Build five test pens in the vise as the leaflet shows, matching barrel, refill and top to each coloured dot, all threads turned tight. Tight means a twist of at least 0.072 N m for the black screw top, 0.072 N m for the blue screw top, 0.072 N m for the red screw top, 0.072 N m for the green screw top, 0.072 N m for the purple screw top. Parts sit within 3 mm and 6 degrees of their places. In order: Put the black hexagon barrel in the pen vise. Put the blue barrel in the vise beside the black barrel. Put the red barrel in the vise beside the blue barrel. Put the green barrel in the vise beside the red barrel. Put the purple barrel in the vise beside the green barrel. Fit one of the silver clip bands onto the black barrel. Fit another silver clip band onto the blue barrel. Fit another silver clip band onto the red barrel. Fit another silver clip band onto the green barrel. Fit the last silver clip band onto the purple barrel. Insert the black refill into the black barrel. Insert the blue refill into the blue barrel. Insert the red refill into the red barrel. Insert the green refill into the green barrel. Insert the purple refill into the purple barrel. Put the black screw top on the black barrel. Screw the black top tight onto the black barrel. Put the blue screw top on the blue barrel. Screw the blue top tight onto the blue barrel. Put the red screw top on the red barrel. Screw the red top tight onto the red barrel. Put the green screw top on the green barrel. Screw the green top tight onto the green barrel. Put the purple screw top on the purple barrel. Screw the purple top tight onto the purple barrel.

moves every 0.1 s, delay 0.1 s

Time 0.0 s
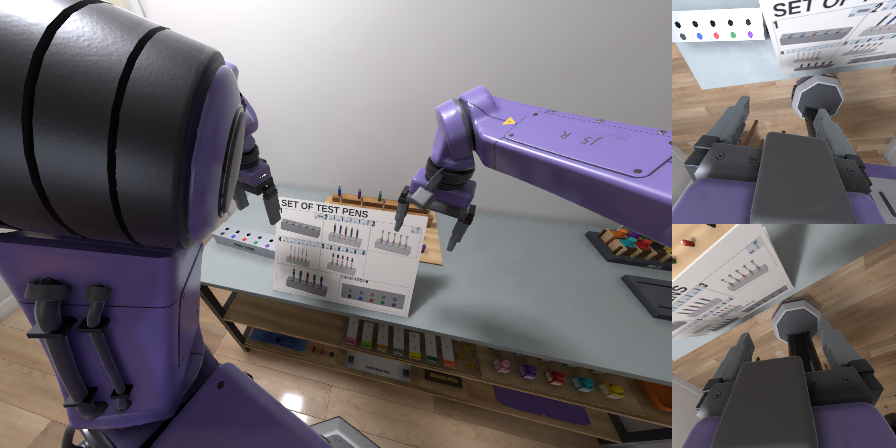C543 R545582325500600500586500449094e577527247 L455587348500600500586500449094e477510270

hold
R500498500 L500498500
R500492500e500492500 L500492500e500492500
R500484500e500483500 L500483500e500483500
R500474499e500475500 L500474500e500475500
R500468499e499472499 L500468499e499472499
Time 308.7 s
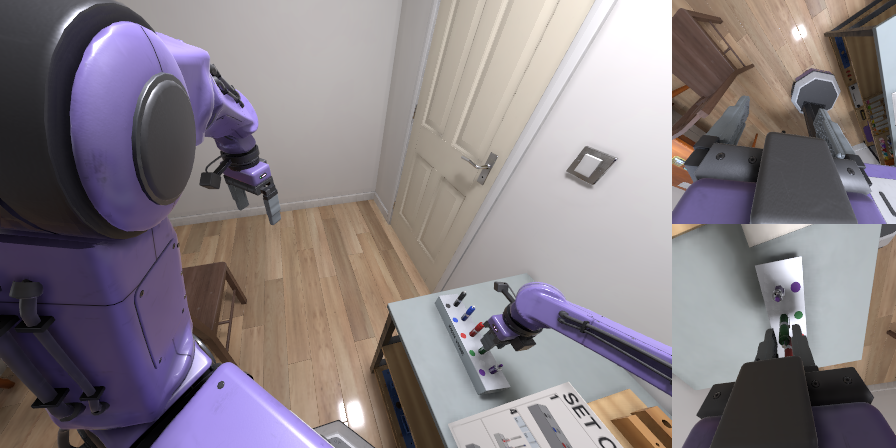C543 R605662301500600500401500487024e622570228 L455587348500600500586500449094e471507269

R500500500500500500494
R500500500
hold
R500500500500500500494
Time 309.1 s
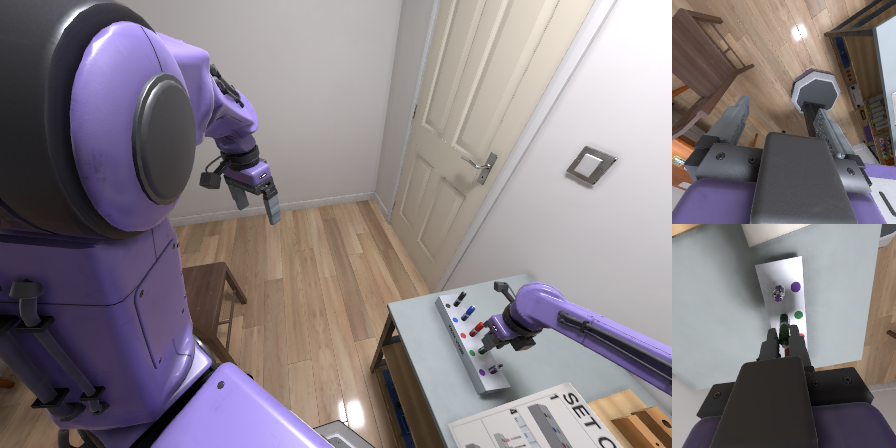C543 R605662301500600500401500487014e622570228 L455587348500600500586500449094e471507269

hold
R500500500500500500495
hold
hold
R500500500500503500500e501503498
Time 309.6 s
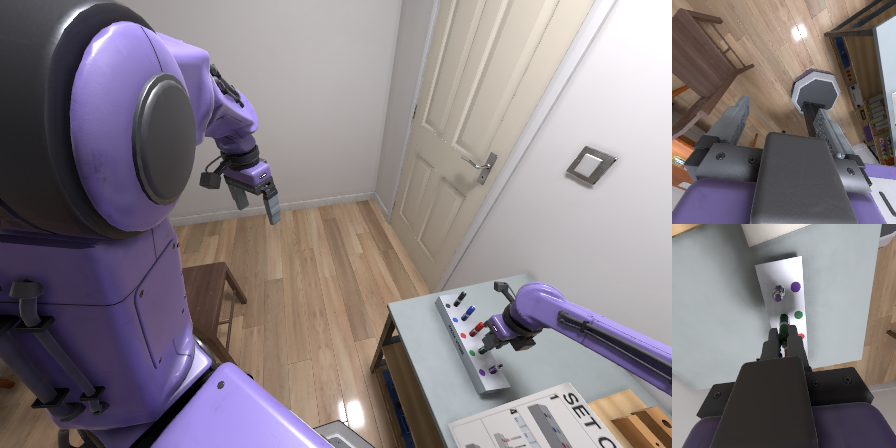C543 R605662301500600500401500487014e622570228 L455587348500600500586500449094e471507269

R500500500500520500500e500500500
R500500500500539500500
R500500500500555500500
R500500500500561500500e496488505
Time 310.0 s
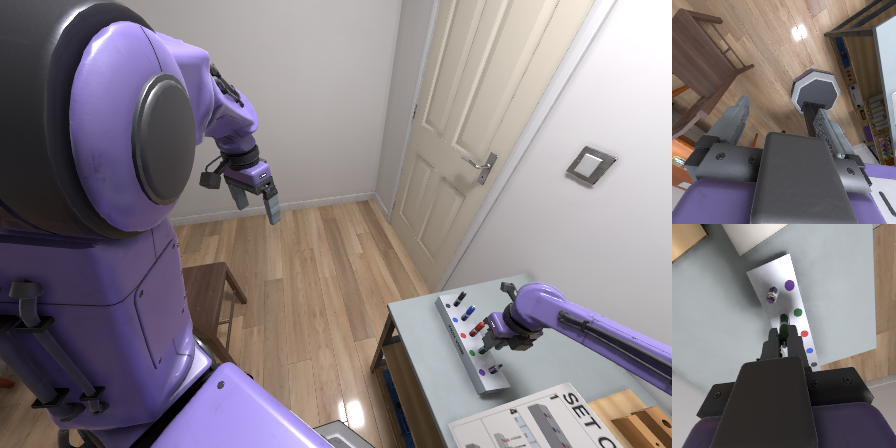C543 R605662301500600500402500521014e622569228 L455587348500600500586500449094e471507270

R500500500500562500500
R500500500500562500500e496490505
R500500500500562500500
R500500500500563500500
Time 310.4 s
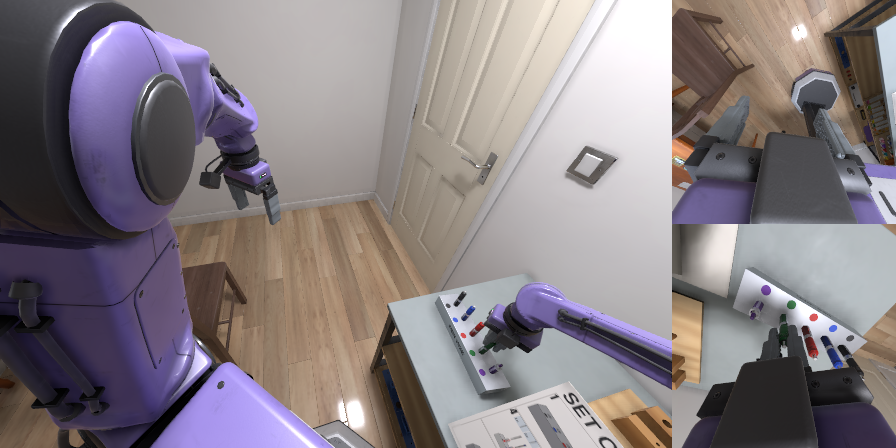C543 R605662301500600500440500580014e620565230 L455587348500600500586500449094e471507269

R499500500500563500500e494487506
R499500500500563500500
R499500500500562500500
R500500500500562500500e491486509
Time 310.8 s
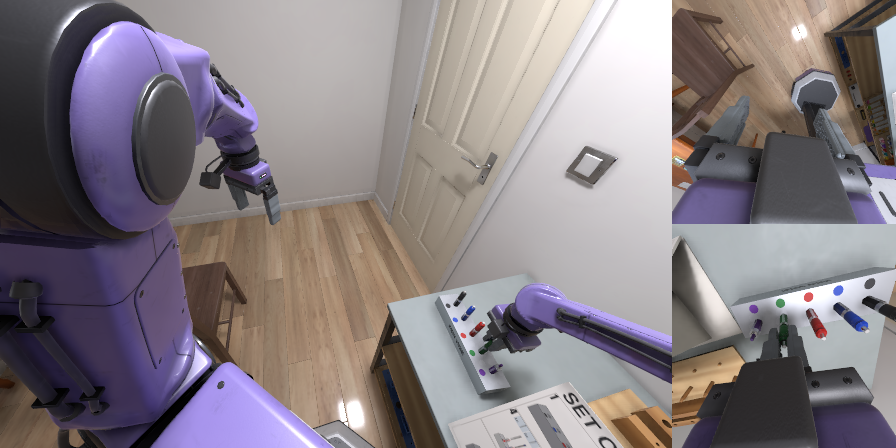C543 R605662301500600500509500600014e618560232 L455587348500600500586500449094e471507270

R500500500500562500500
R500500500500559500500
R500500500500543500500
hold
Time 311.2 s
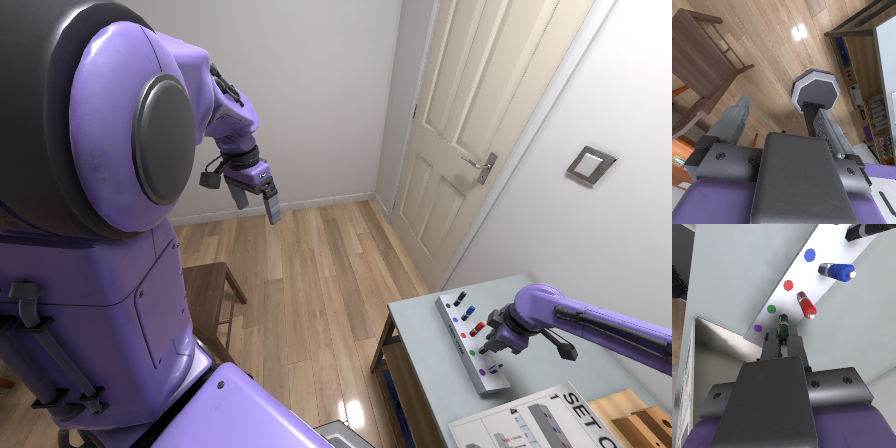C543 R605662301500600500569500572014e615555235 L455587348500600500586500449094e471507269

hold
hold
hold
R500500500500500500510
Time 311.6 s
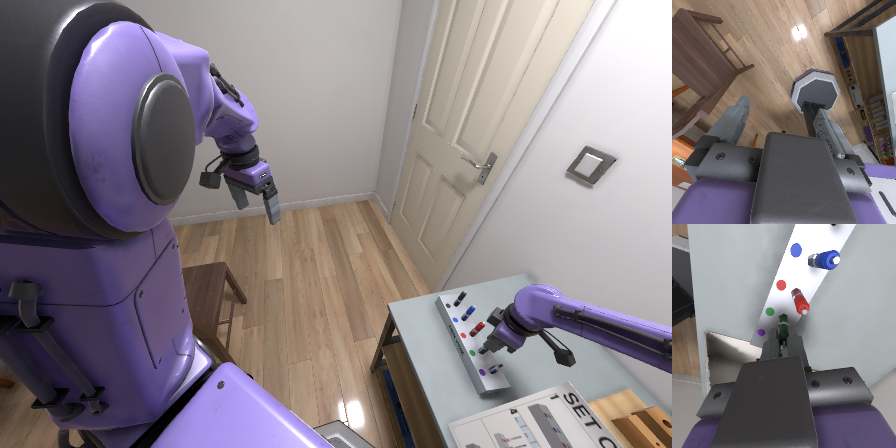C543 R605662301500600500573500568014e614555236 L455587348500600500586500449094e471507269

hold
hold
hold
R500500500500489500500
R500500500500470500500e507510495
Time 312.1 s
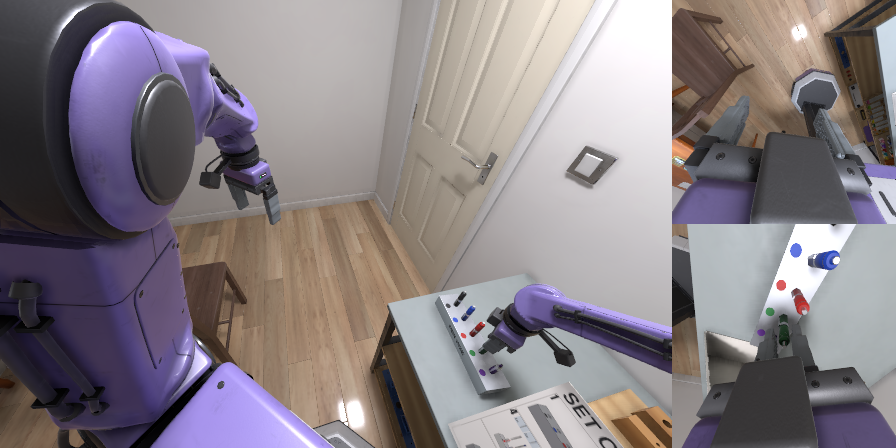C543 R605662301500600500572500569024e614555236 L455587348500600500586500449094e471507269

R500500500500451500500
R500500500500441500500
R500500500500438500500e510517492
R500500500500438500500
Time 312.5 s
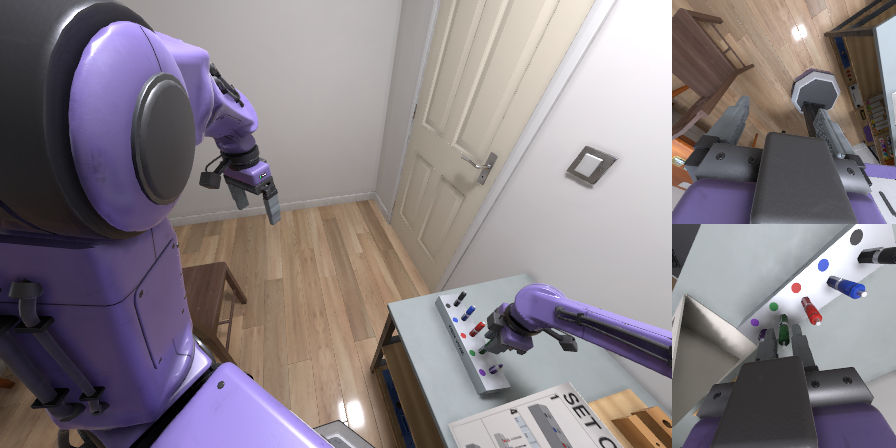C543 R605662301500600500520500598024e617559233 L455587348500600500586500449094e471507269

R500500500500438500500
R500500500500438500500e508515491
R500500500500438500500
R500500500500438500500
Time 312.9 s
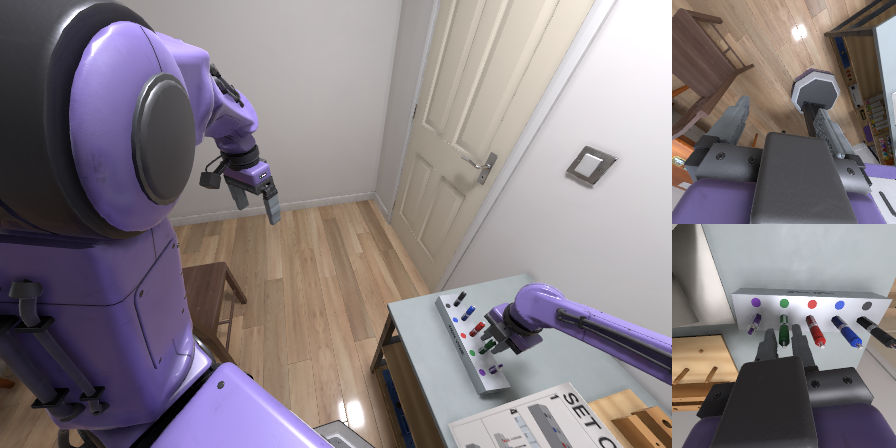C543 R605662301500600500451500587024e620564230 L455587348500600500586500449094e471507269

R500500500500437500500
R500500500500437500500e505514494
R500500500500437500500
R500500499500438500500
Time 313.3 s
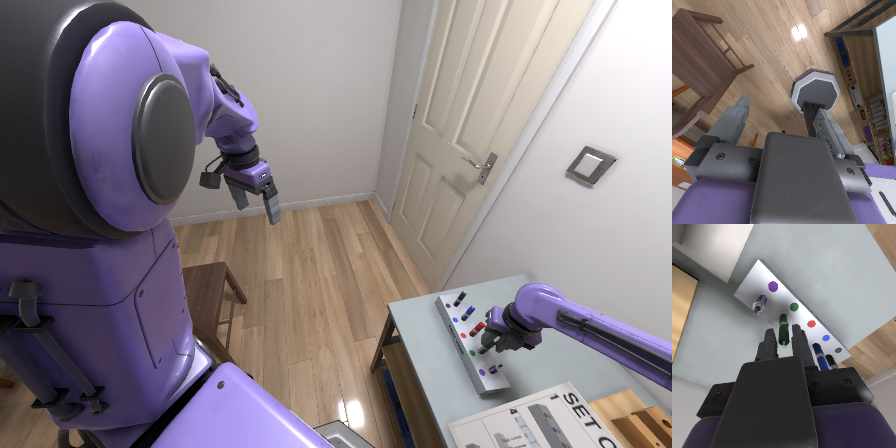C543 R605662301500600500405500532024e622569228 L455587348500600500586500449094e471507269

R500500500500449500500
R500500500500468500500
R500500500
hold
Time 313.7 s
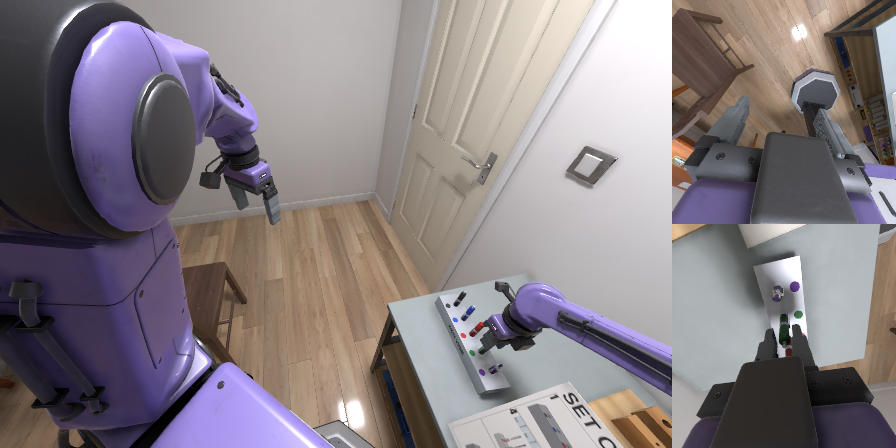C543 R605662301500600500401500487024e622570228 L455587348500600500586500449094e471507269

hold
hold
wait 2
R500500500500500500494
hold
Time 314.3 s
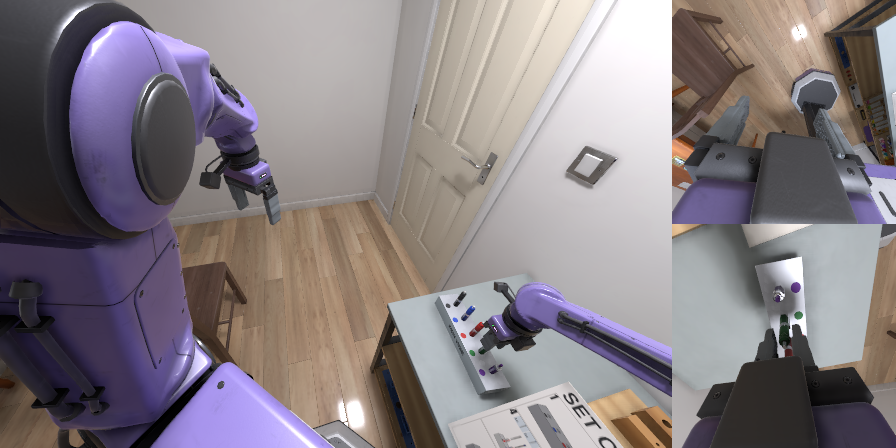C543 R605662301500600500401500486020e622570228 L455587348500600500586500449094e471507269

R500500500500500500494
hold
R500500500500500500495
hold
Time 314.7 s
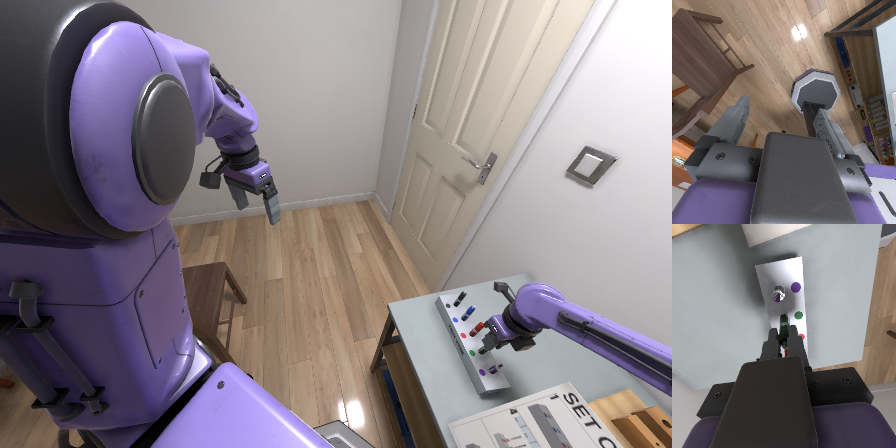C543 R605662301500600500401500486014e622570228 L455587348500600500586500449094e471507269

R500500500500511500495
R500500500500530500500e500498499
R500500500500548500500
R500500500500559500500
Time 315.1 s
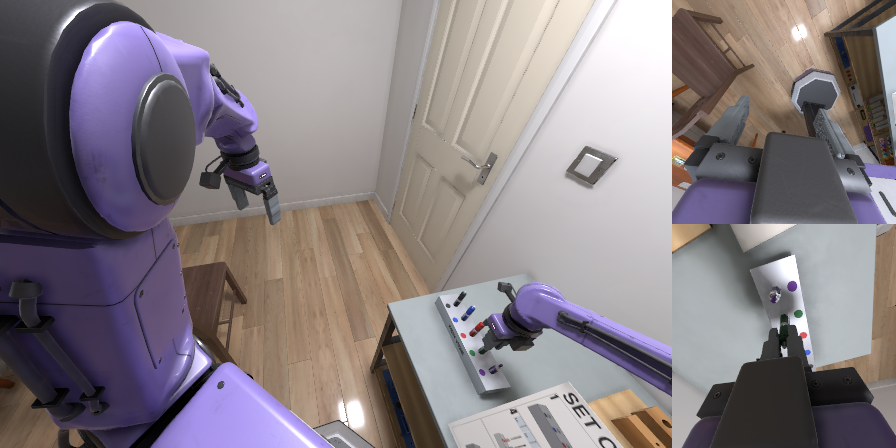C543 R605662301500600500401500513014e622570228 L455587348500600500586500449094e471507269

R500500500500562500500
R500500500500563500500e496489505
R500500500500562500500
R500500500500562500500
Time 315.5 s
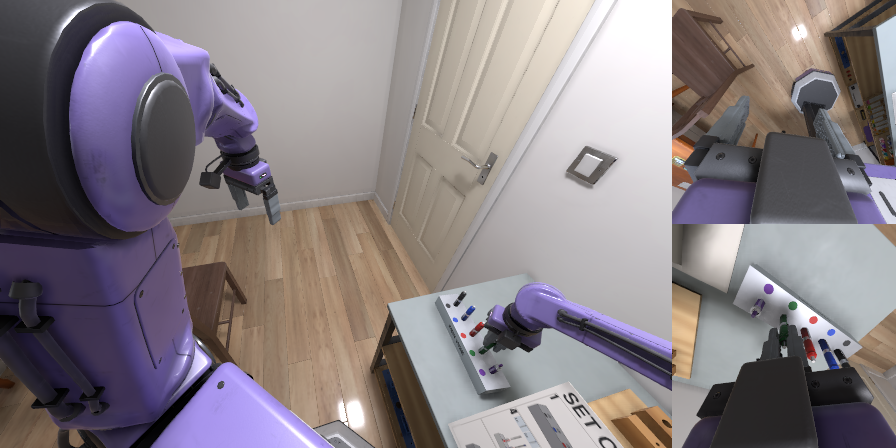C543 R605662301500600500434500575014e621566230 L455587348500600500586500449094e471507269

R500500500500562500500
R500500500500562500500e494487506
R500500500500563500500
R500500500500563500500
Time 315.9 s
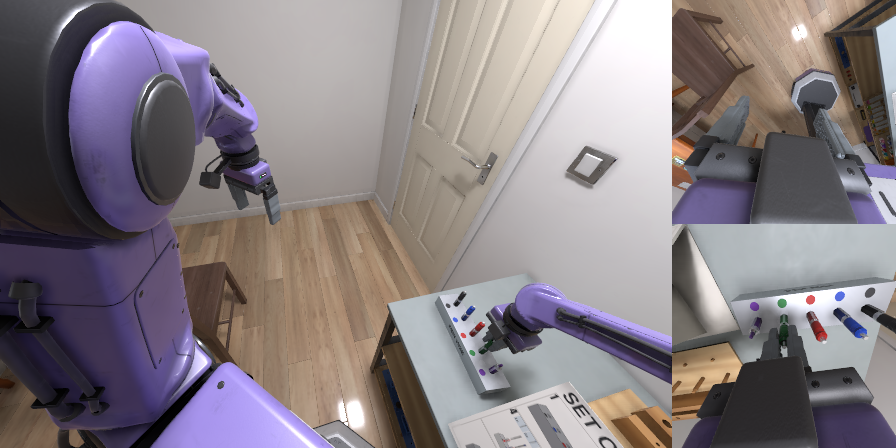C543 R605662301500600500500500600014e619561232 L455587348500600500586500449094e471507269

R500500500500563500500e491486509
R500500500500562500500
R500500500500551500500
R500500500500532500500
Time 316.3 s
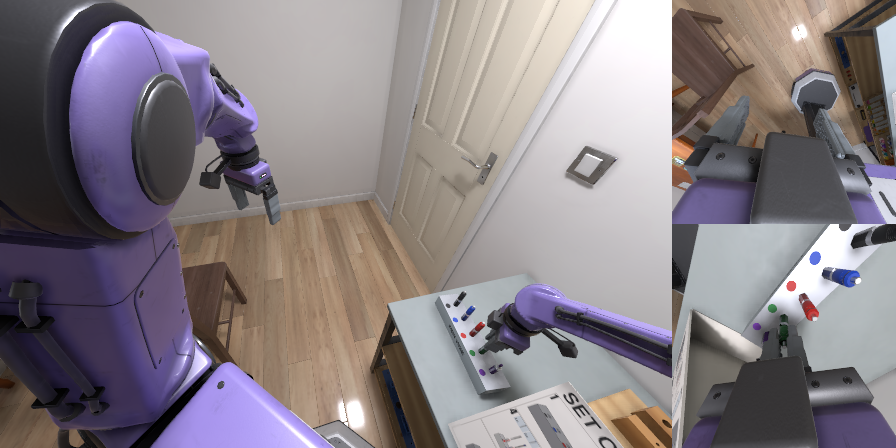C543 R605662301500600500565500576014e615556235 L455587348500600500586500449094e471507269

hold
hold
hold
hold
R500500500500500500510
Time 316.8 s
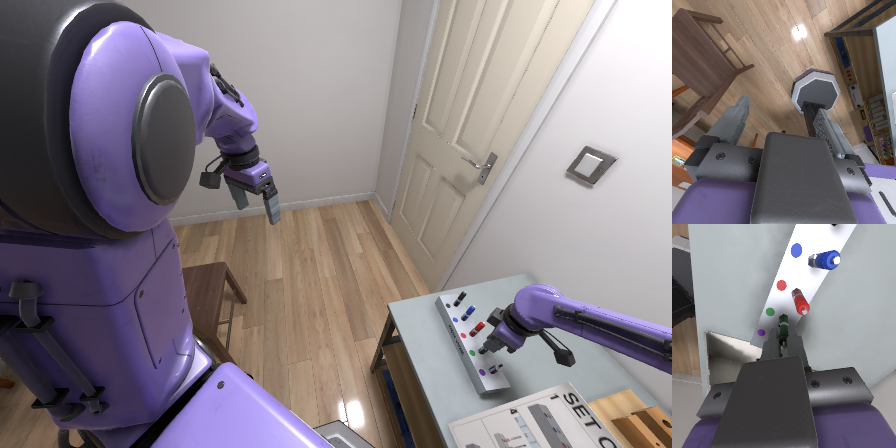C543 R605662301500600500573500568014e615555236 L455587348500600500586500449094e471507269

hold
hold
hold
R500500500500489500500
R500500500500470500500e506508495
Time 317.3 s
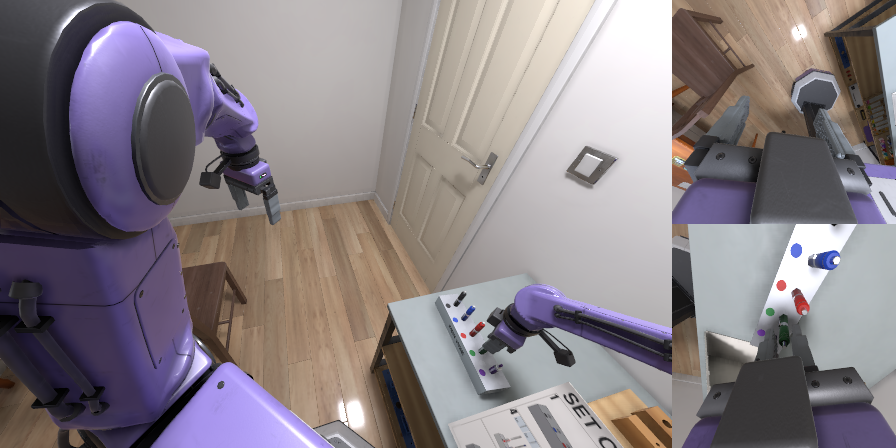C543 R605662301500600500573500568024e615555235 L455587348500600500586500449094e471507269

R500500500500452500500
R500500500500441500500e511516490
R500500500500438500500
R500500500500438500500
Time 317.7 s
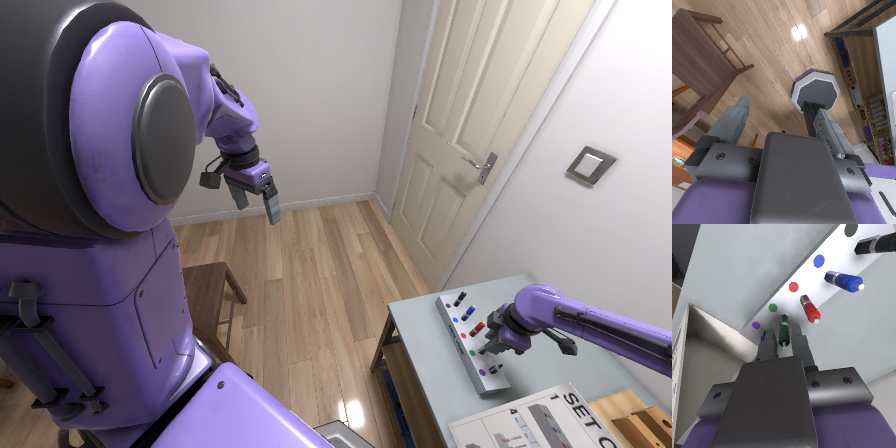C543 R605662301500600500529500596024e618560233 L455587348500600500586500449094e471507269

R500500500500438500500e508515492
R500499500501438500500
R500500500500437500500
R500500500501437500500e506513493
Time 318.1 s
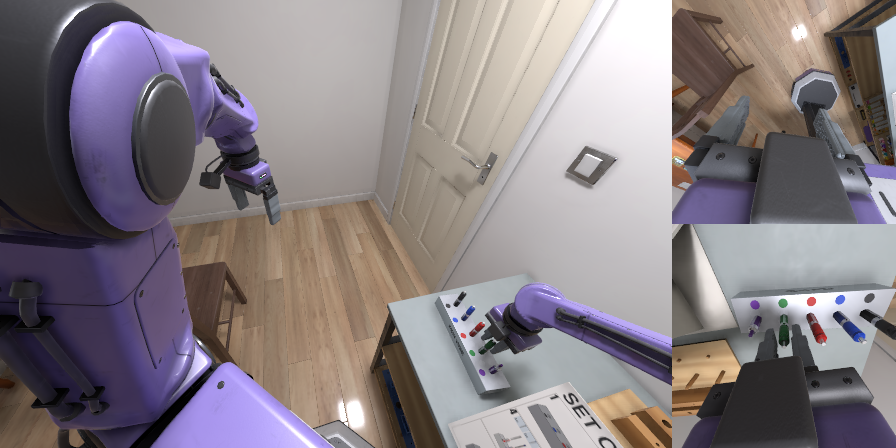C543 R605662301500600500459500591024e620565230 L455587348500600500586500449094e471507269

R500500500500437500500
R500500500500438500500e505514494
R500500500500438500500
R500500500500438500500
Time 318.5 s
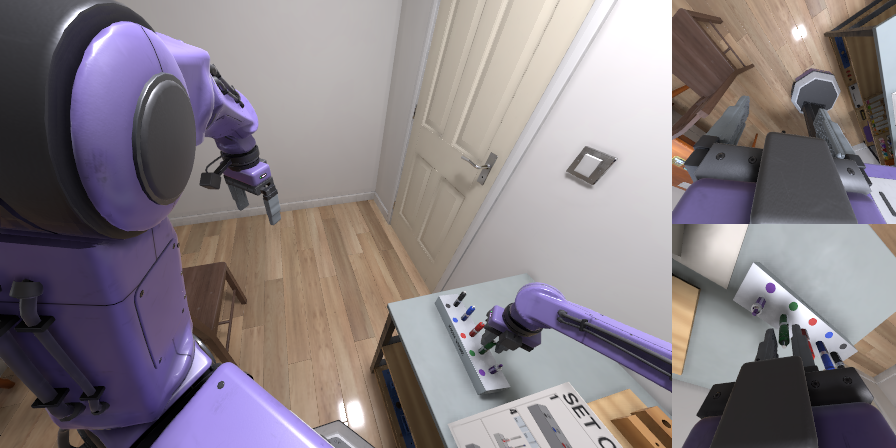C543 R605662301500600500409500541024e622569229 L455587348500600500586500449094e471507270

R500500500501448500500
R500500500500468500500
R500500500500486500500
hold
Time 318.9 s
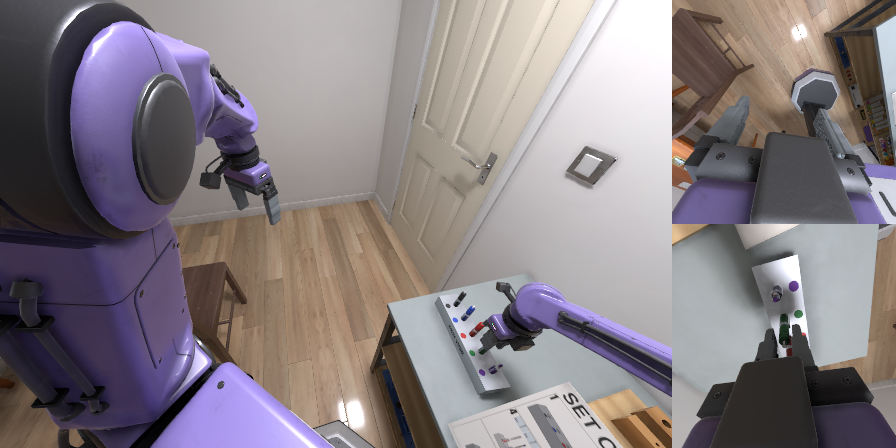C543 R605662301500600500401500487024e622571228 L455587348500600500586500449094e471507270

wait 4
R500500499
hold
hold
hold
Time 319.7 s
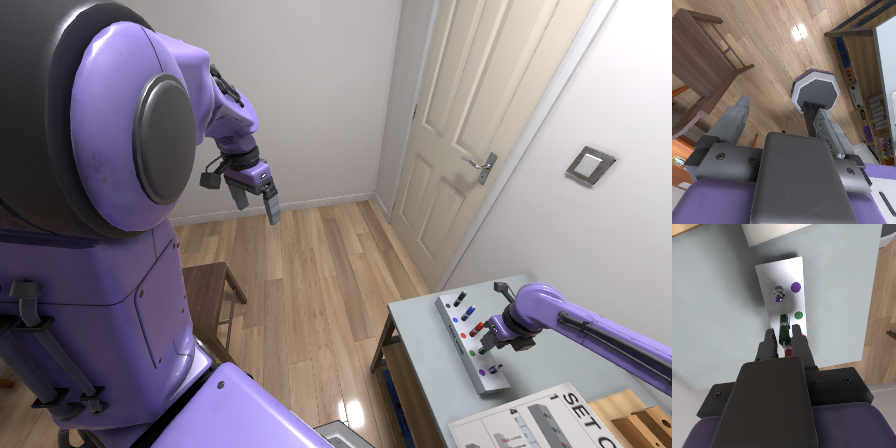C543 R605662301500600500401500486024e622571228 L455587348500600500586500449094e471507269

R500500500500500500494
Re501503498
hold
R499500499500500500494
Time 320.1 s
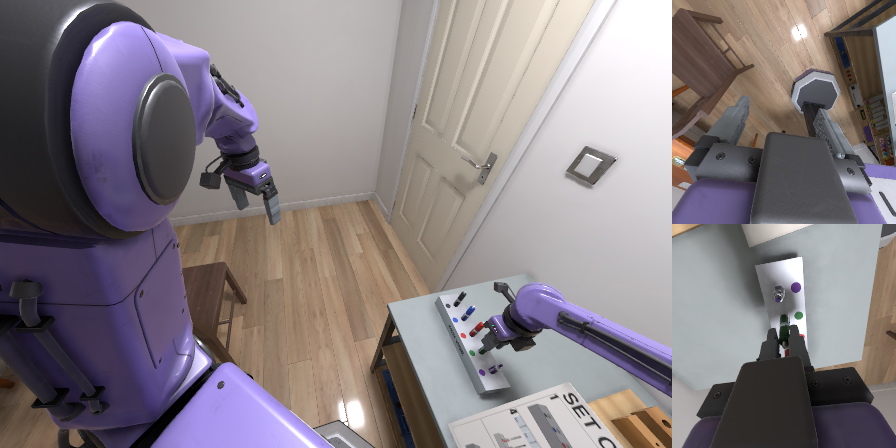C543 R605662301500600500401500486018e623571227 L455587348500600500586500449094e471507269

hold
R499500500500500500495
R500500500
hold
R500500500500503500500
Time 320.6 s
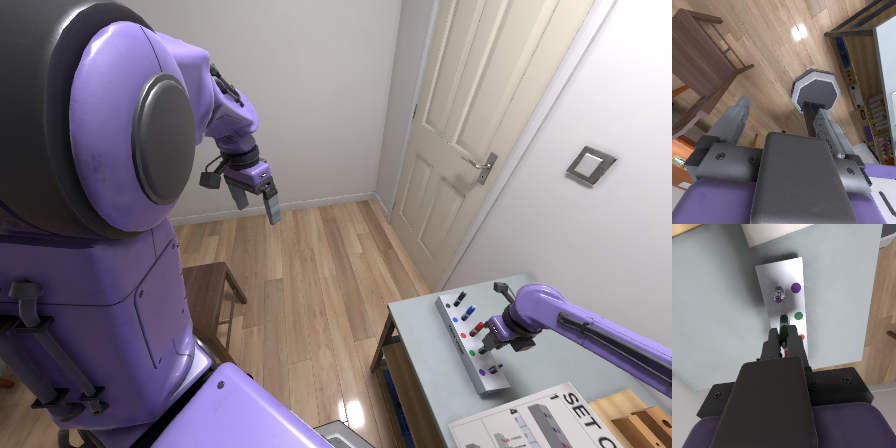C543 R605662301500600500401500486014e622571227 L455587348500600500586500449094e471507269

R500500500500520500500
R500500500500540500500
R500500500500555500500e498492502
R500500500500561500500
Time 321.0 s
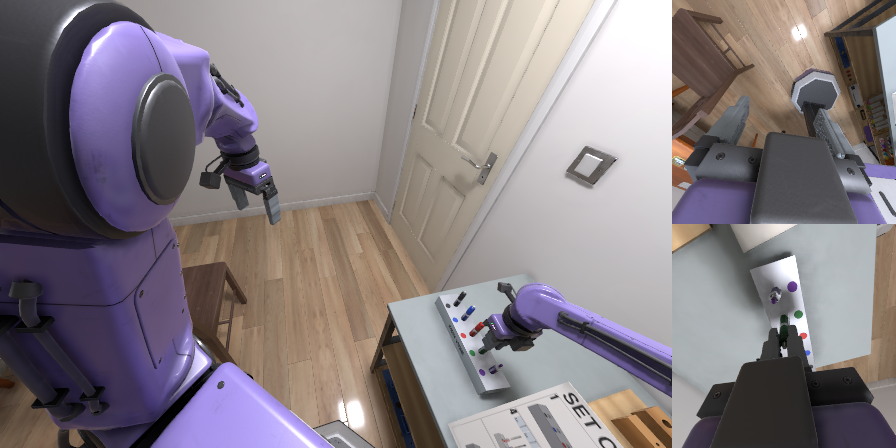C543 R605662301500600500401500513014e622569228 L455587348500600500586500449094e471507270

R500500500500562500500
R500500500500563500500
R500500500500562500500e495487506
R500500500500563500500
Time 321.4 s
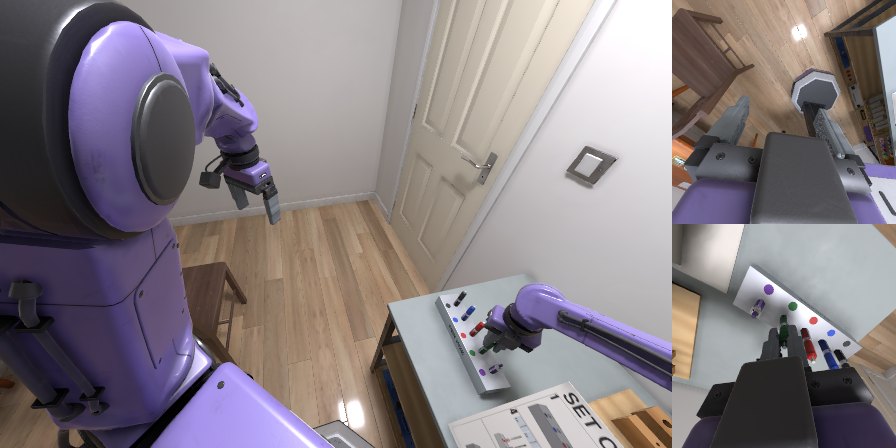C543 R605662301500600500434500575014e620565230 L455587348500600500586500449094e471507269

R500500500500562499500e494488507
R500500500500563499500
R500500500500562500500
R500500500500562500500e492486508
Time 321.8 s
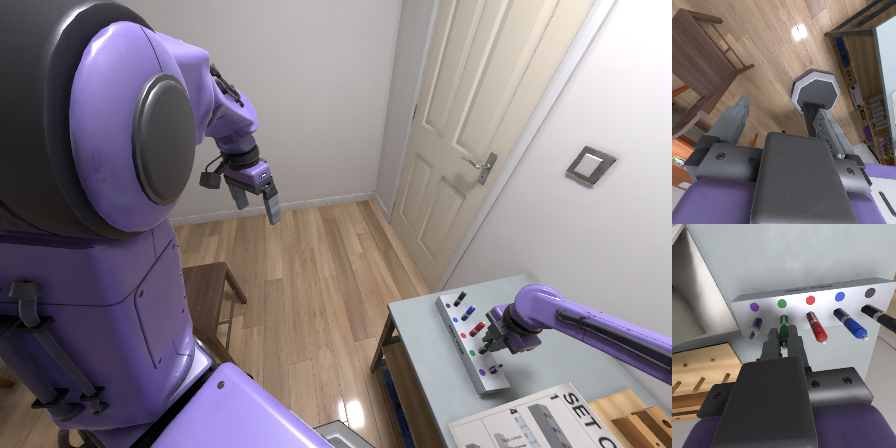C543 R605662301500600500500500600014e618561232 L455587348500600500586500449094e471507269

R500500500500562500500
R500500499500559500500
R500500499500543500500
hold
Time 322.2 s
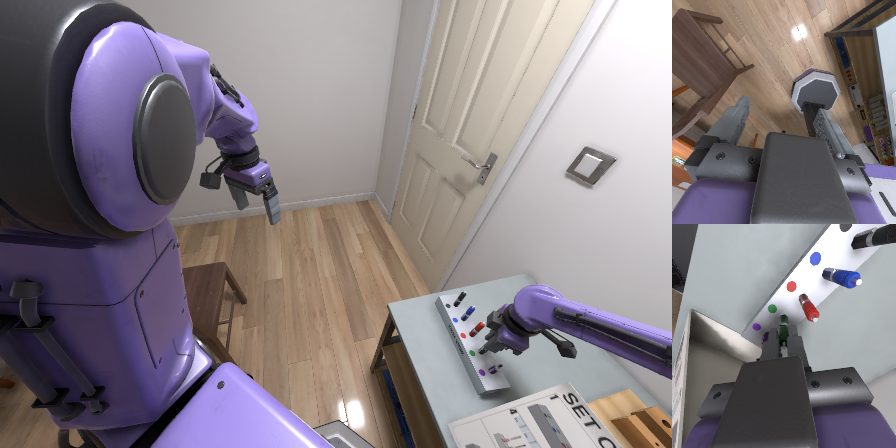C543 R605662301500600501565499576014e615556235 L455587348500600500586500449094e471507270

hold
hold
hold
R500500500499500500510
